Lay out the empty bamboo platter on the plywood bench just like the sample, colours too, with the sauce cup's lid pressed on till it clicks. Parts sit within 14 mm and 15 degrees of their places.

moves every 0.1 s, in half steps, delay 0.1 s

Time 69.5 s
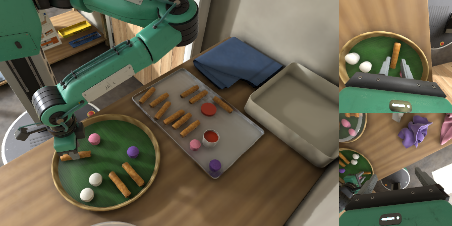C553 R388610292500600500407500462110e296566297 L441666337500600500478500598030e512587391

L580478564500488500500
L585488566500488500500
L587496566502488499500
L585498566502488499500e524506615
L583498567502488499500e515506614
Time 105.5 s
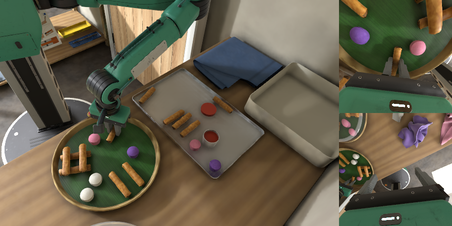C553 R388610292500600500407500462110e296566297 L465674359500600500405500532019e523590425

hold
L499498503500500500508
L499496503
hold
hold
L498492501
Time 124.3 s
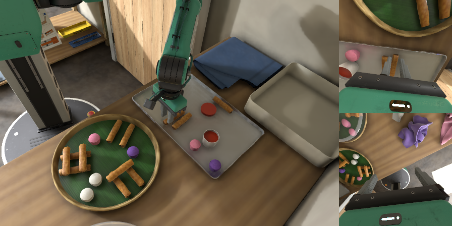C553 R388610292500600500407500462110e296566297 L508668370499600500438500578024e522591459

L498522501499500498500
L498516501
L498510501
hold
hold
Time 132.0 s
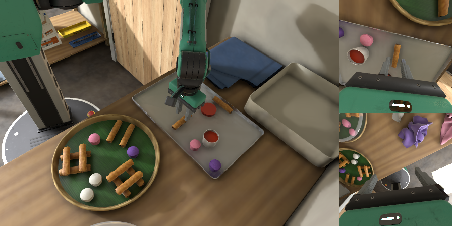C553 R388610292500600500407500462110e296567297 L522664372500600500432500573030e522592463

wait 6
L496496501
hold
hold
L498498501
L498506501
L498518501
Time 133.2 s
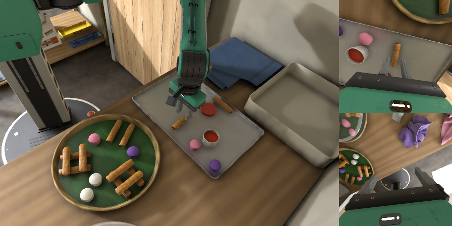C553 R388610292500600500407500462110e296567297 L522664371500600500432500573030e522592463

L497528503
L498532501
L498530501500500500497
L498526501
L496518501500500500497
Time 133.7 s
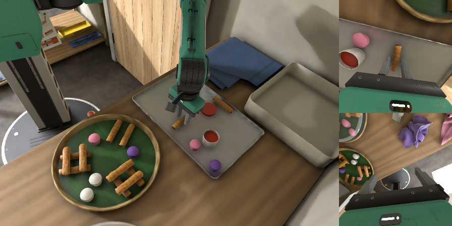C553 R388610292500600500407500462110e296567297 L522671372500600500432500573027e522592461

L496512501
L498506501500500500497
hold
L498498501500500500497
hold
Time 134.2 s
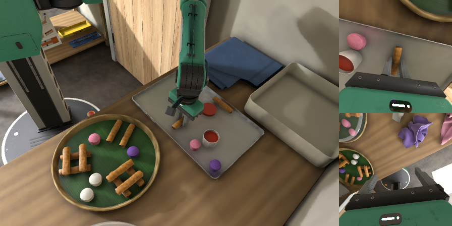C553 R388610292500600500407500462110e296567297 L522675372500600500432500573019e522593460

hold
L491490499499510498500
L481484494499522498500
L466476489500532500500
L454470485500538500500
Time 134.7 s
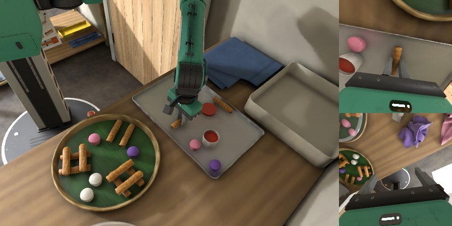C553 R388610292500600500407500462110e296567297 L519673371500600500439500579018e522593460

L440466478500540500500
L426464474500540500500
L417468472500540500500e505482451
L414474470500540500500
L413478467500540500500
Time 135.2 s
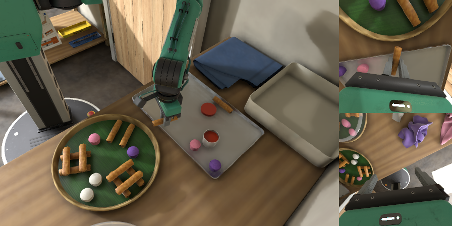C553 R388610292500600500407500462110e296567297 L504666365500600500468500595018e523591453

L411484467501540502500
L411490467500542500500
L411494469500542500500e497484420
L417498472500540500500
L428500474500538500500
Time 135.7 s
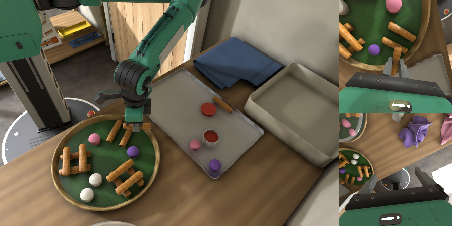C553 R388610292500600500407500462110e296567297 L480662356501600500509499600018e524586432

L444504481499534503500
L459506488499528503500
L479504495500516500500
L491500499
hold
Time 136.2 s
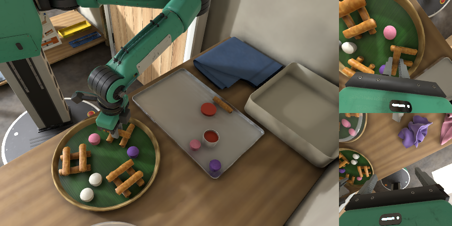C553 R388610292500600500407500462110e296567297 L469664352500600501532499595018e523586423

hold
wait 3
L501500502
hold
hold
hold
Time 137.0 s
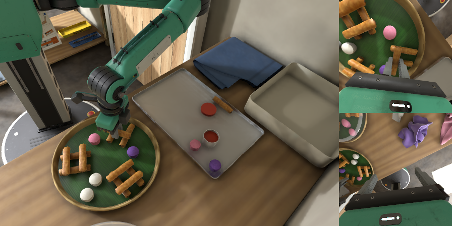C553 R388610292500600500407500462110e296567297 L469664352500600500531500595018e523586423

L496504501
L496512501
L498520501
L498520501498500501500
L498516501
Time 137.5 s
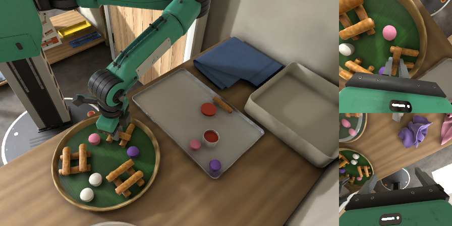C553 R388610292500600500407500462110e296567297 L469667352500600500532499595018e523587423

L498510501
hold
hold
hold
L499498503500500500509
L499494503
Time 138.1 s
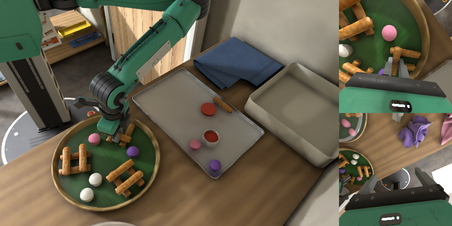C553 R388610292500600500407500462110e296567297 L469669351500600500532500595019e523588423

L498484501
L499472503e497484499
L512460508500492500500
L532454516500484500540
L562464528500476500540
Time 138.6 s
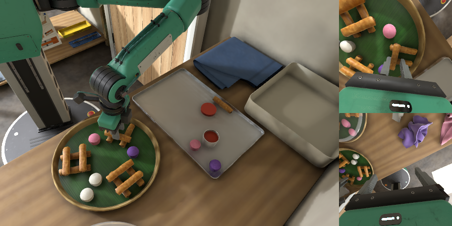C553 R388610292500600500407500462110e296567297 L471663352500600500528500596037e523586425

L585476538500472500540
L600488544500470500532e503510593
L603494547500470500500e498512586
L603498547502470499500
L603500547501470497500
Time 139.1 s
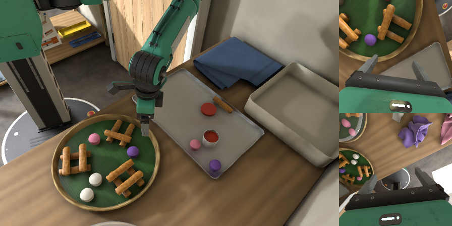C553 R388609292500600500407500462110e296566297 L497659364499600500500500600100e524588452

L602500545499470498500
L602498545500468500500
L603498547500468500500
L603500547499470498500
L602502545499470498500
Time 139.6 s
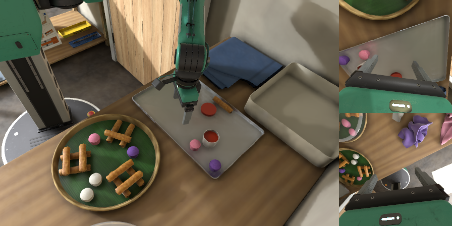C553 R388610292500600500407500462110e296566297 L525659376499600499472500596100e520592468

L602502545502470499500
L602502545502470499500
L601504545499470498500
L593510542499470498500
L582510535499470498500
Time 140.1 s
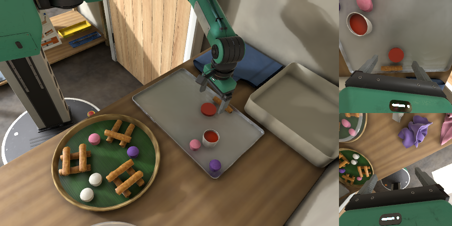C553 R388610292500600500407500462110e296566297 L552662387499600500447500585100e519593473

L560512524499474498500
L541512519501478497500
L521506509
L505500502500496500500
hold
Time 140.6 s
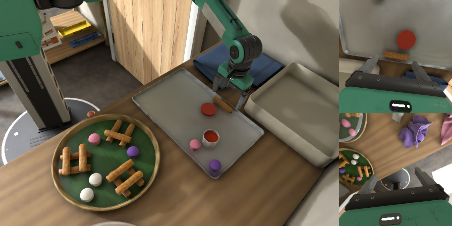C553 R388610292500600500407500462110e295566297 L562664391500600500435500576100e519594472

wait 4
L496496500
hold
hold
hold
L495512504
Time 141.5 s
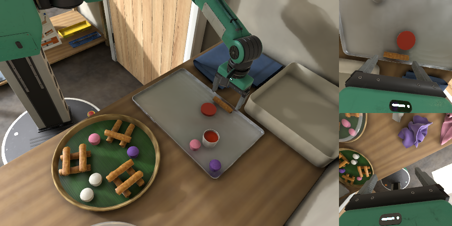C553 R388610292500600500407500462110e296566297 L561664391500600500435500576100e519593472

L493526505499498498500
L493532505
L497528503500498500500
L499526503
L498522501500500500497
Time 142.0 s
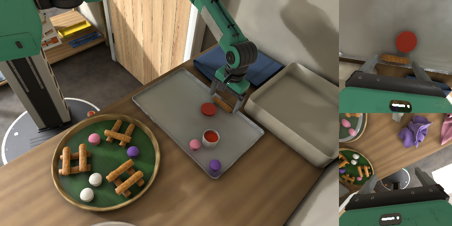C553 R388610292500600500407500462110e296566297 L561670392500600500434500575100e519594472

L496516501500500500496
L496508501
L498502501499500498497
L498498501
L498498501500500500497
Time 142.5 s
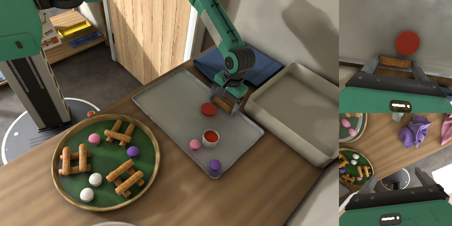C553 R388610292500600500407500462110e296566297 L561675392500600500434500575093e519594471

hold
L498498501500500500497
hold
hold
hold
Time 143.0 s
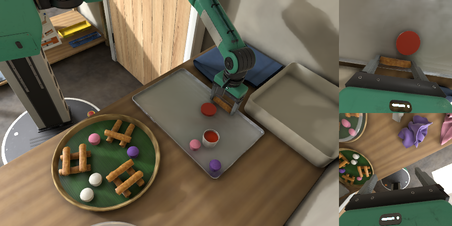C553 R388610292500600500407500462110e296566297 L561675392500600500434500575087e519594471

L499496503
hold
L499496503500500500497
L498496501500500500509
hold
L498498501500500500497
L498498501500500500509
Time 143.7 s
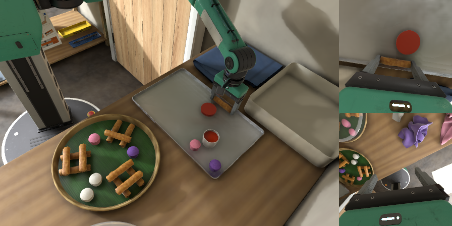C553 R388610292500600500407500462110e296566297 L561675392500600500434500575085e519594471

hold
L496496501499500498497
hold
hold
L498486501
L498472501500498500500
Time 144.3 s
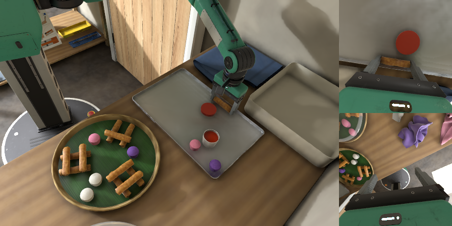C553 R388610292500600500407500462110e296566297 L561674392500600500434500575083e519594472

L489454498500496500500
L476444494500492500500
L449444485500488500500
L423452478501486502500
L406468471501486502500
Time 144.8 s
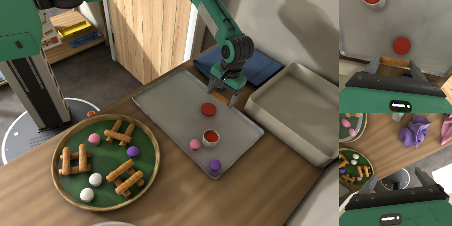C553 R388610292500600500407500462110e295566297 L551662389500600500428501569083e518594475

L398484468500484500500
L396494467502484499500
L394498467501484502500
L394498467501486502500
L394500467501486502500
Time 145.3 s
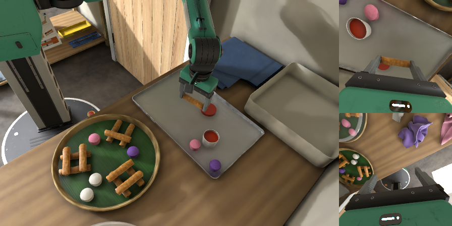C553 R388610292500600500407500462110e296566297 L525660380501600500419501558083e519593472

L396500467500486500500
L396500467500484500500e513494450
Re502500499 L396500467501484502500e514490441
L396502467501484502500
L396502467500484500500
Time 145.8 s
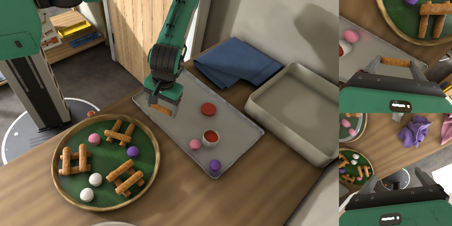C553 R388610292500600500407500462110e296566297 L498661371500600500411500546083e522592459

L396502467500486500500
L405504470500486500500
L415506474500484500500e506496425
L433506482500486500500e502494437
L453506488500490500500
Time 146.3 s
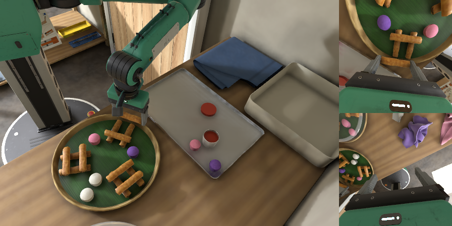C553 R388610292500600500407500462110e296566297 L477662364501600500406501535083e524592443

L474504493
L490500497499498503500
hold
hold
L496510501
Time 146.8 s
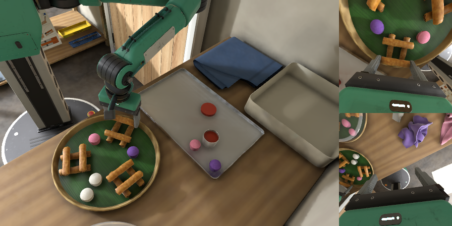C553 R388610292500600500407500462110e296566297 L473663363500600500405500532083e524591438

L496520501
L496526501
L499522503
L499516503
L498508501
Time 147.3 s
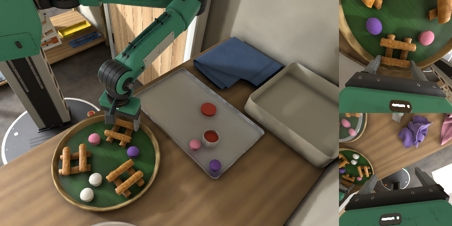C553 R388610292500600500407500462110e296566297 L472668363500600500405500532083e524593437

hold
L496500501
hold
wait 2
L498500501500500500513
hold
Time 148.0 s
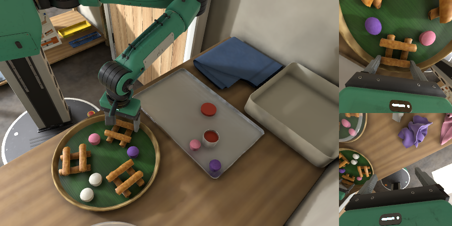C553 R388610292500600500407500462110e296566297 L472669363500600500405500532088e524594437

hold
hold
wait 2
L498484501
L500472500
L509460496500498500500
